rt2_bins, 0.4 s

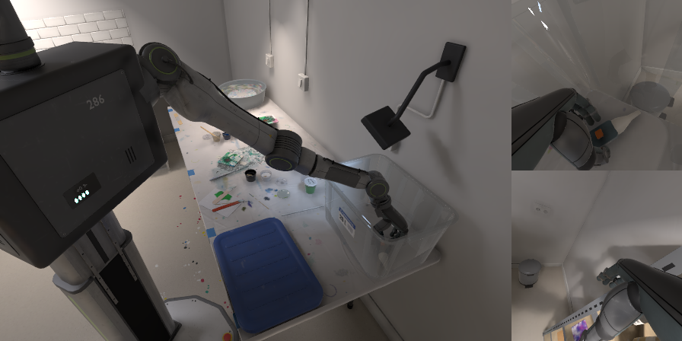R 450 -408 684, 0 0 -100, 100 0 0, 114, tips 18 -13 147, 25 124 148, 5 125 149, -15 125 145, -33 123 123. L 725 487 39, -18 -20 -96, -95 -21 22, 51, tips 18 -22 148, 25 -90 149, 5 -91 149, -15 -90 144, -33 -92 130. Camera 624 -282 903, -36 71 -60, 91 41 -7

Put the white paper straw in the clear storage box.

0 128 128 128 128 128 128 0 128 128 128 128 128 128 128 128 128 128 128 128 128 128 128 134 115 169 113 91 125 142 128 128 128 128 128 128 128 129 128 128 128 128 128 128 128
